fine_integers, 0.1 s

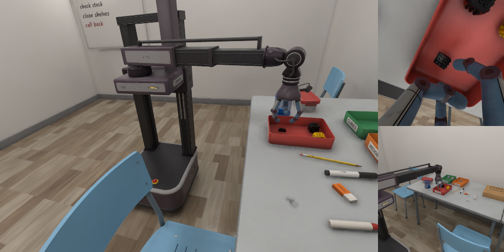R 235 782 64, 0 0 -100, 100 0 0, 43, tips 0 29 102, 26 15 147, -26 15 147. Camera 1057 650 455, -83 -31 -47, -31 95 -8
23489,78156,6393,-22166,-22241,8,4328,0,2852,10248,2610,1528,14654,-2620,1492,14655

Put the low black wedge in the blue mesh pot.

23486,78165,4716,-22154,-22246,-3,4330,0,2842,10254,2610,1538,14648,-2667,1453,14735
